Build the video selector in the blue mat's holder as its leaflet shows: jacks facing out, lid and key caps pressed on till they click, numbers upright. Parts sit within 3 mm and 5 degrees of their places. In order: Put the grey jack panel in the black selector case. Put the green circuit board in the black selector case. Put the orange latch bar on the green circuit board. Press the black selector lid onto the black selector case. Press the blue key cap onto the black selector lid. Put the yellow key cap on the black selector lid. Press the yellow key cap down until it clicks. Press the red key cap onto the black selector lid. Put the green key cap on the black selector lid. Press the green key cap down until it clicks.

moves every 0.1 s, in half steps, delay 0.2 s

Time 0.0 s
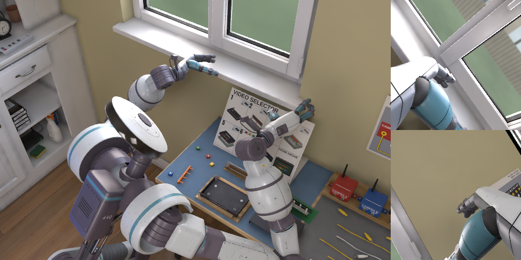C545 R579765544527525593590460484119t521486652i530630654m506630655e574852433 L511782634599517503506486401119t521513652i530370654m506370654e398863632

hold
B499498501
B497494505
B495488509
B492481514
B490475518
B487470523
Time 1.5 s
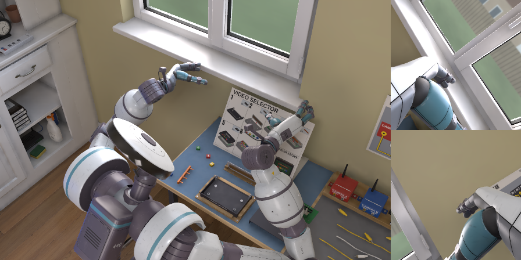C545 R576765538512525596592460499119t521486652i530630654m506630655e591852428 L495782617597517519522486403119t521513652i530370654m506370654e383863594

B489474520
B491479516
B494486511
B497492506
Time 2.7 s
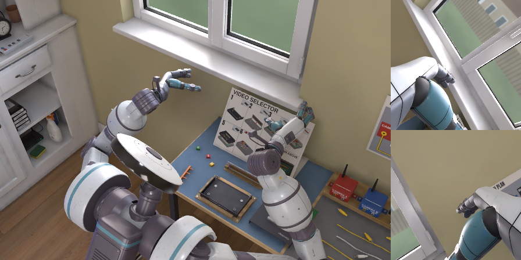C545 R576765536504525597591460506119t521486652i530630654m506630655e597852427 L489782607595517527529486405119t521513652i530370654m506370654e379863579

R500498500 L500498500
R500490498e488510521 L500490498e521506496
R498478498e476512536 L500478498e537508490
R498470500e472506539 L500470500e544502487
R498460500e472492533 L498460500e540490486
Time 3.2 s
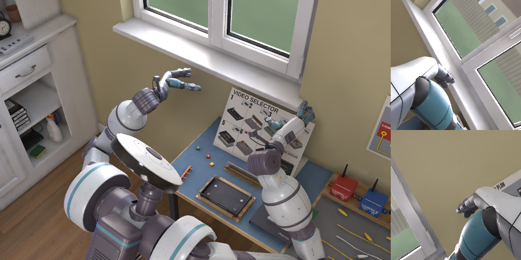C545 R576763536504525597591460506119t521486652i530630654m506630655e595853431 L489780607595517526529486405119t521513652i530370654m506370654e383863578

R498452500e472484533 L498452498e539480488
R498442498e474474537 L498442500e541470490
R500440500e476468538 L500442500e543466493
R500444500e479468530 L502444500e537464494
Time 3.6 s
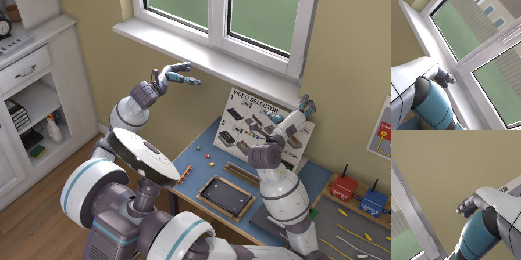C545 R575753535504525597591460506119t521486652i530630654m506630655e590850438 L488770607595517526529486405119t521513652i530370654m506370654e391859575

R500446502502500498500e479466524 L502446500e531462493
R500450500e482468518 L500448500e525464493
R500454500e482468516 L500454498e519466490
R500454498e484466516 L500456498e519466490
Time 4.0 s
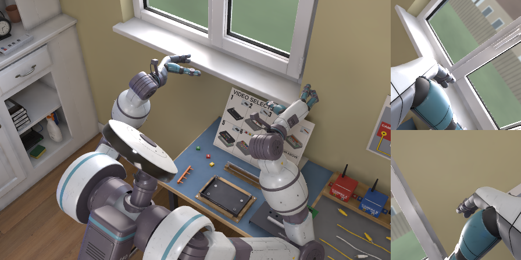C545 R575742535504524597591459506119t521486652i530630654m506630655e586843443 L488759607595517526529486405119t521513652i530370654m506370654e398852574

R498456500e484466514 L500456500e517466490
R498452500e484462516 L500452500e519464490
R500454500e483462512 L500454500e517464488
R500452500e483460512 L500452500e517462488
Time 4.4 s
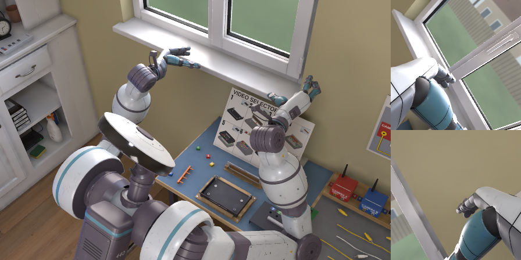C545 R575733535504524597591459506119t521486652i530630654m506630655e583836446 L488750607595517526529486405119t521513652i530370654m506370654e401844572

R500452498e483460510 L500452500500500498500e518462486
R498448498e483458512 L500448498e519460488
R500452500e481462508 L498452498e516460486
R500454500e479462506 L498454498e514460483
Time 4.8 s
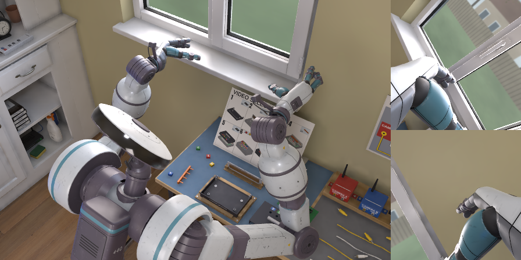C545 R575723535504524597591459506119t521486652i530630654m506630655e580828449 L488740607595516526528486405119t521513652i530370654m506370654e405836570

R498452500e477462508 L500452500e516460482
R498450498e475460509 L500448500e520456482
R498454498e474462503 L500454500e516460478
R500456500e472464501 L500458498e515462473
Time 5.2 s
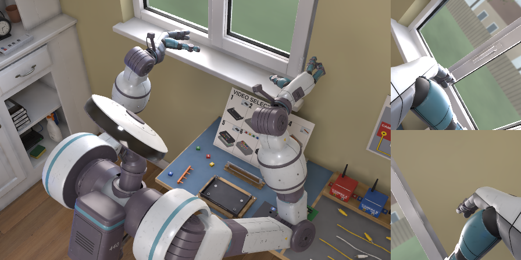C545 R575713535504524597591459506119t521486652i530630654m506630655e575820450 L488730607595515526528486405119t521513652i530370654m506370654e408828566

R500454500e468464503 L500456498e517462472
R500454500e463464504 L500454500e522460468
R502464502e458472497 L502464502e520466462
R502476504e455480491 L504476502500500502500e515474453
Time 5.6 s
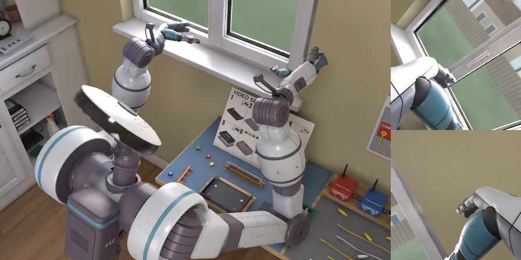C545 R575704535504524597591459506119t521486652i530630654m506630655e569812451 L488721607595515526528486405119t521513652i530370654m506370654e412820560

R504490504e456490495 L504490502e519486458
R504500504498500502500e465502506 L504502502498498502500e524498468
R503510506e479508512 L504510504e520506484
R502502504e493502511 Le512502499
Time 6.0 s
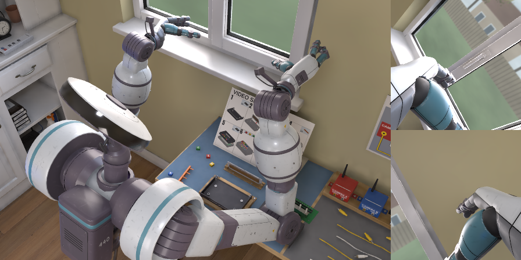C545 R575701535504525597591460507119t521486652i530630654m506630655e561810450 L488719607595517526529486405119t521514652i530370654m506370654e415817552

hold
L498494498
hold
L498496498
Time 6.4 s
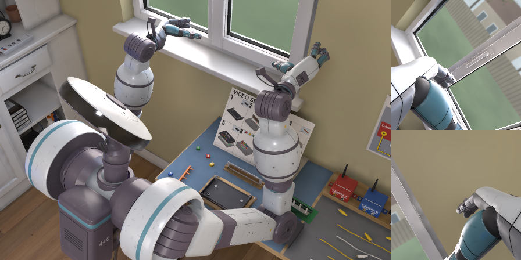C545 R576702536504525597591460507119t521486652i530630654m506630655e560811452 L489719608595517527529486405119t521514652i530370654m506370654e416818552

Li501500500
Li502500500m501500500
Li503500500m502500500
Lm503500500
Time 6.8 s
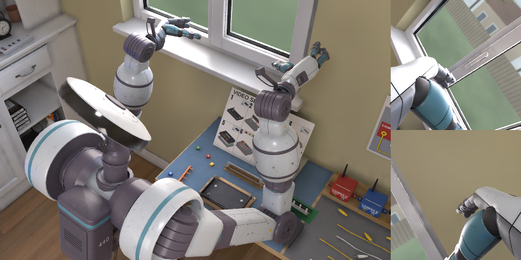C545 R576702536504525597591460507119t521486652i530630654m506630655e560811452 L489719608595517527529486405119t521514652i531371654m506370654e416818552

hold
hold
Li501500500
hold
L502504498500502502500t500498501i501505501m500502500
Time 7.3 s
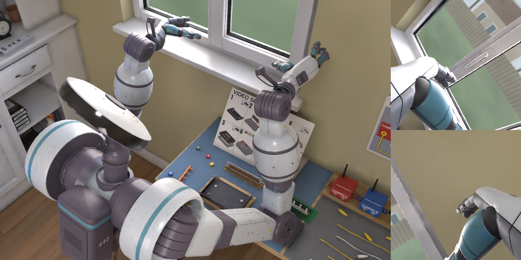C545 R576702536504525597591460507119t521486652i530630654m506630655e560811452 L489719608595517527529486405119t521514652i533371654m509370654e416818552

L511524489503504510500t500495501i500508501m500506500
L522550480504506521500t500492501i500510500m500509500
L533578471505508533500t500489501i500510500m500510500
L542594466506510539500t500488501i500510500m500511500
L548604461507512543500i500511500m500511500e455518491
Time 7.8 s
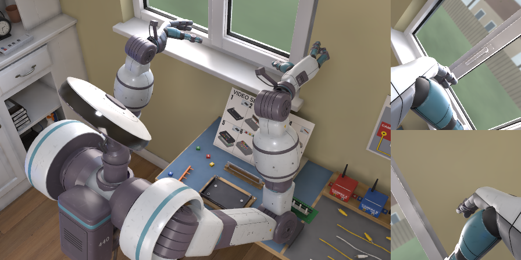C545 R576702536504525597591460507119t521486652i530630654m506630655e560811452 L491726605594525525528490404109t521509653i534381655m509377654e412820550

L551610459507514545500i500511500m500511500e456514493
L551610457507514545500t500499498i500511500m500511500e464508496
L551612457505514545500t500496499i500511500m500511500e474506497
L553610457505514545500t500492499i500511500m500511500e484502500
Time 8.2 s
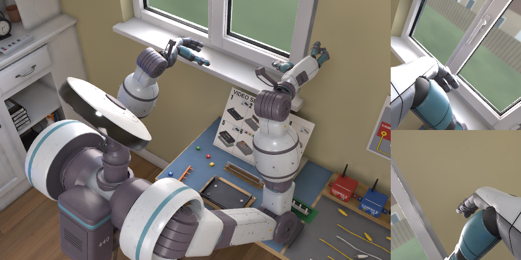C545 R576702536504525597591460507119t521486652i530630654m506630655e560811452 L501748597584550520521503402084t522497654i534394655m509391654e404823549

L555610458507514547500t500490500i500511500m500511500e492498501
L555612458507514547500t500489500i500511500m500511500e500498500
L555612458507514545500t500489500i500511500m500511500e506498501
L555616458506516541500t500489500i500505500m500510500e504504496
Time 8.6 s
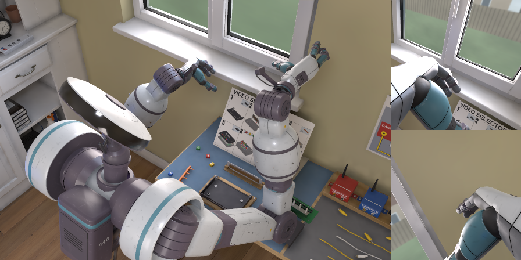C545 R576701536504525597591460507119t521486652i530630654m506630655e560811452 L510772588566573517510514402062t522489653i534408655m509404654e402824548

L555614458506520535500t500489500i500504500m500505500e503508492
L553614457505524529500t500489500m500504500e498512486
L553616457503528526500t499500500m500501500e494516485
L553616459503530525500t500493499i499505499m500506499e496514485
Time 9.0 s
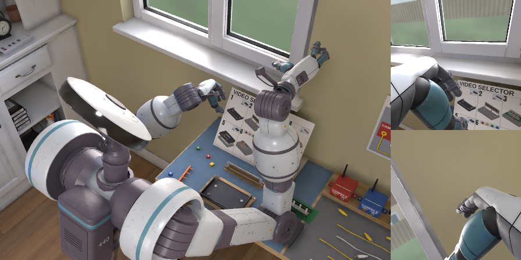C545 R576702536504525597591460507119t521486652i530630654m506630655e560811452 L520796580546588515494520402039t522475653i534416655m509415655e402825547

L553616459503530525500t500499500i500499500m500501500e501514486
L553616457504528523500t500495500i500499500e508512485
L555616458506528523500t500496500i501500500m500500499e514512485
L555616458506528523500t501487497i499506498m500505498e520510486
